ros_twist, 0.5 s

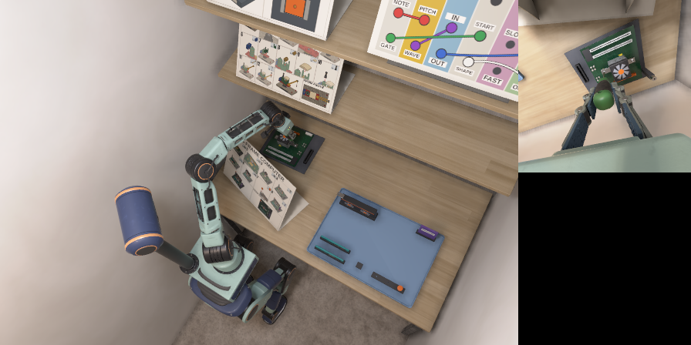R 632 24 196, 24 -1 -97, 12 99 2, 31. Base. Camera -65 -619 1800, 26 37 -89, 52 -83 -19

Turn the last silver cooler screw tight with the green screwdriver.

twist: {linear: {x: -0.007, y: 0.007, z: 0.024}, angular: {x: -0.22, y: 0.00, z: 1.00}}
gripper: {position: 0.024}
cmd_vel: {linear: {x: 0.000, y: 0.000}, angular: {z: 0.000}}
